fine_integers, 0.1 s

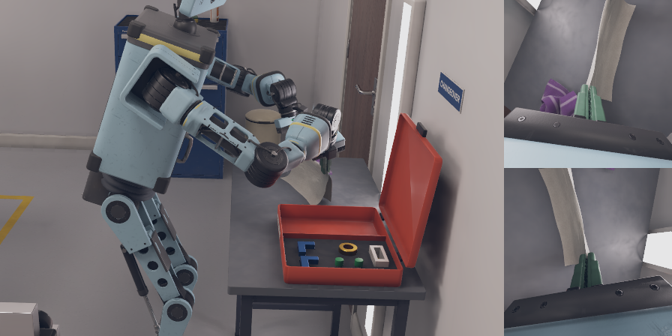R 520 -23 113, 11 35 -93, 91 34 24, 2. L 454 158 113, 33 -20 -92, -91 -33 -25, 2. Base. Camera 231 -2024 887, 3 93 -36, 100 -1 4
52041,-2302,11321,-16593,-24863,-5446,216,45394,15813,11346,-24665,17954,-6008,184,0,0,0

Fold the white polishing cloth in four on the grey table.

56670,-591,12297,-14043,-26241,-6257,560,46862,16089,12326,-25264,15248,-6160,0,0,-14,1
